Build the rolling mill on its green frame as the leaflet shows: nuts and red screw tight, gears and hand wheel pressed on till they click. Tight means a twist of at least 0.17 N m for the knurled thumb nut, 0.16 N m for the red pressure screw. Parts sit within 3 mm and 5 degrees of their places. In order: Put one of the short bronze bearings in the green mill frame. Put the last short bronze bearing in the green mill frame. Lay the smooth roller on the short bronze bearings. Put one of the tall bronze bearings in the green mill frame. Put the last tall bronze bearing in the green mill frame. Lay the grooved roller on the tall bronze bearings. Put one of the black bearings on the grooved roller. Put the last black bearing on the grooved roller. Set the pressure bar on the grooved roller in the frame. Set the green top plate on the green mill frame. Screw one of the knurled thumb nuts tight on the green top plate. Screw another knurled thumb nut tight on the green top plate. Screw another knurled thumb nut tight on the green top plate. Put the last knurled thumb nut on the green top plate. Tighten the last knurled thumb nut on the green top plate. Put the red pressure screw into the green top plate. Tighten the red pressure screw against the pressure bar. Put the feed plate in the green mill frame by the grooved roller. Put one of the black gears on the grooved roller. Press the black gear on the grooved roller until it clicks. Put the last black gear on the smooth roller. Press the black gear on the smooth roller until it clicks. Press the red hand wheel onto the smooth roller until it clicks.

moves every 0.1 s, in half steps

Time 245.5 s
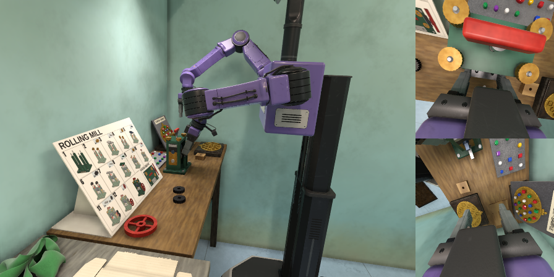C514 R472558582500600500405500530064e541455588 L476591528464593505516501599059e490522443

L500510500
L500512500
L500516500
L500516500
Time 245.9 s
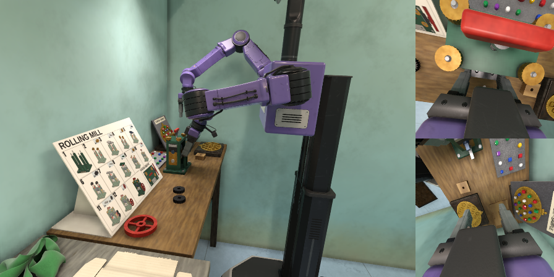C514 R473558582500600500405500530064e541455588 L476592528464593505516501599059e490523443

L500510500
hold
hold
hold
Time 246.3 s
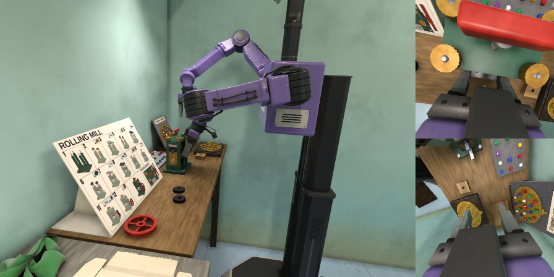C514 R473558582500600500405500530064e541455588 L476593528463593506516500599059e491523443

hold
R498500501 L500502500500500500510
R497500497500498500500 L500498500500500500506
R503500481498496501500 L502486499
R514500460496496501500 L508470499e497488497
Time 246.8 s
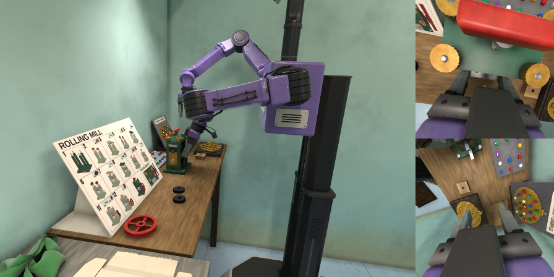C514 R472558581500600500404500529064e541455588 L476593528463593506516500599065e490523443

R533502427492494501500 L522460496e496486495
R547504397488494503500 L539460489499500498500
R557506374486492503500 L547468473
R560506364484492504497 L547474451499500496500
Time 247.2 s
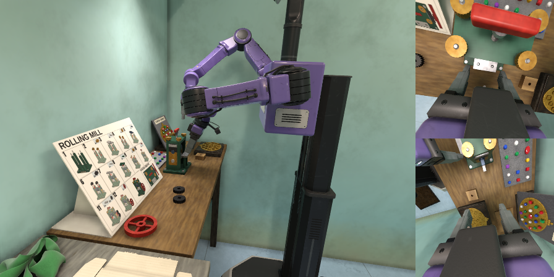C514 R478559568499600495403500526064e543452586 L480587526464593506516500599065e490520441

R560506360484492502497 L526482419499500492500e492484426
R562506359482492503500 L502488387497500488500e496488387
R562506359482492503500 L483490367497500486500e504490365
R564508358482490503500 L475490357497500486500e515488359
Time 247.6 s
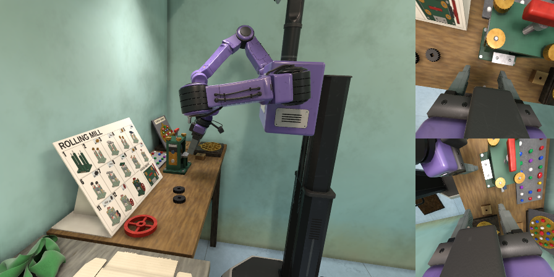C514 R488560546497599487402500522061e544449583 L483585512468595505516500599065e489518427

R561510357482490503500e487498477 L473490356497500486500e527486356
R557512357482490503500e476504473 L473490356497498486500e538486358
R542522356482492503500 L473490356496498484500e548482360
R525534357480492504500 L473490356496500484500e559484367
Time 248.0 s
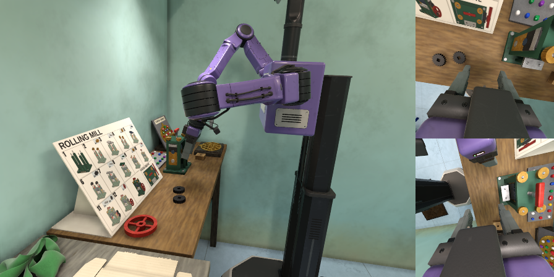C514 R497562524496597478401500517061e541449578 L479583490475597504516500599065e494516405

R498552361479490502500 L472490354496500484500e568486374
R477564367479490502500 L472490354497500486500
R457574375479490502500 L472492354497500486500
R445580384479492502497 L470490355497500486500
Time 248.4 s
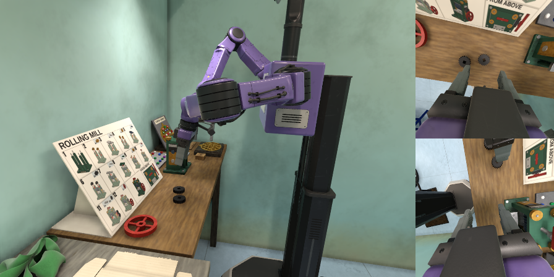C514 R496569506497595470401500512061e528456568 L475582470482598503516500599065e505513386

R438584389479492502497 L473490356498500484500
R435586390482492503500 L473490356498498484500e584486425
R435586390482492503500 L472490354496498484500
R433586391482492503500 L472490354497500486500
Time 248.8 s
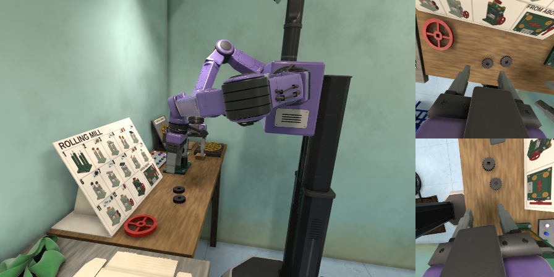C514 R485584486498591459400501507058e515473560 L470580445491600502516500599065e518510373

R435588397482492503500 L473488356497500486500
R441588405484494502500 L473488362497500486500
R456582432488496503500 L477490384497500488500
R472572457493498503500 L484492412
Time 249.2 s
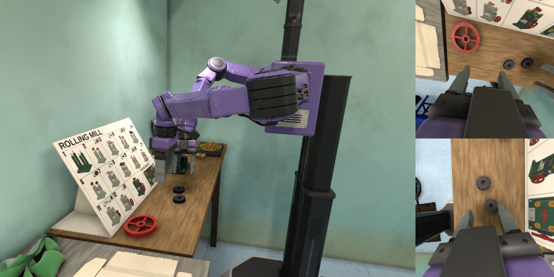C514 R476597471500588452400501503058e508494553 L466578423498600500516500599065e528508367

R486550480 L491496445498500494500
hold
L498498490
hold
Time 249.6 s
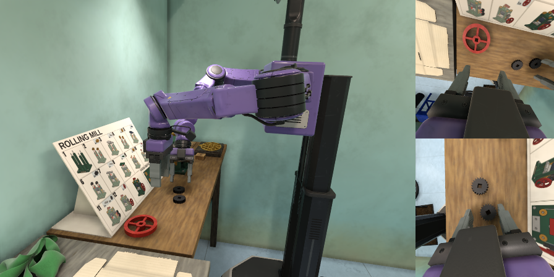C514 R475603469499587450400500502058e507501551 L464578416500600500516500599065e530508366

hold
hold
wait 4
R496508501
R494516500
